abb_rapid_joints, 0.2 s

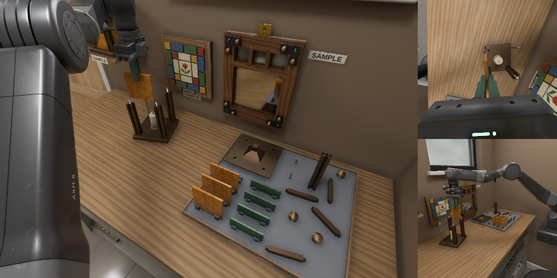R joints -41 65 18 3 96 -68, 655 440 282, -2 5 -100, 95 32 0, 5. Torso joints 521. Base. Camera 188 -128 596, 64 40 -66, 51 -86 -3
MoveAbsJ [-40.6,64.6,17.7,3.1,96.5,-67.7], vmax, fine, tool0;
g_MoveTo 5.3;
Set_torso [521.4];
Set_base [0.0,0.0,0.0];

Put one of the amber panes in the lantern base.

MoveAbsJ [-40.7,64.7,18.5,3.1,95.7,-68.1], vmax, fine, tool0;
g_MoveTo 0.0;
Set_base [-0.1,0.2,0.0];
